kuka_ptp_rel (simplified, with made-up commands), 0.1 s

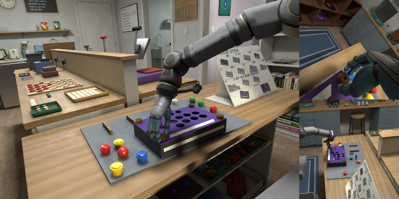R joints 16 31 43 96 19 59 -97, 419 227 83, 1 0 -100, -32 95 0, 30, tips 12 18 104, 20 61 105, 5 60 105. Torso joints 447. Base. Camera 1 497 358, 82 -47 -31, -51 -86 -6

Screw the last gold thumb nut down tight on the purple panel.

PTP_REL {A1 -1.60, A2 2.32, A3 0.29, A4 -3.35, A5 -2.50, A6 4.13, A7 -3.19}
GRIP(21.8)
SET_thumb({thumb_x 0.0, thumb_y 1.0, thumb_z 0.0})
SET_index({index_x 0.0, index_y -1.0, index_z 0.0})
SET_middle({middle_x 0.0, middle_y -1.2, middle_z 0.0})
